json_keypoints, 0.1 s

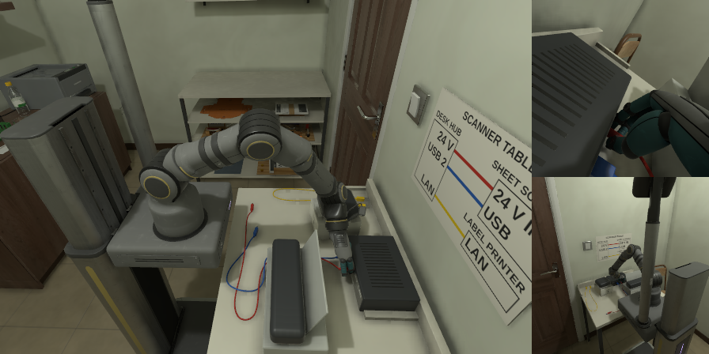R 523 -53 814, 19 -6 -98, -8 -100 5, 6, tips 11 30 104, 21 48 105, 4 49 105. Base. Camera 329 -545 1494, -4 81 -59, 100 4 -2
{"arm": {"points": [500.3, -45.2, 931.4, 524.5, -39.7, 813.2, 522.4, -65.5, 814.5], "thumb": [10.9, 29.8, 104.3], "index": [21.0, 47.8, 105.3], "middle": [4.2, 49.0, 105.0]}, "base": [0.0, 0.0, 0.000]}

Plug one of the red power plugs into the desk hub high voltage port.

{"arm": {"points": [494.4, -44.2, 931.8, 519.1, -41.6, 814.0, 517.6, -61.5, 814.9], "thumb": [18.0, 50.9, 96.1], "index": [18.3, 37.1, 101.3], "middle": [4.7, 39.2, 99.9]}}
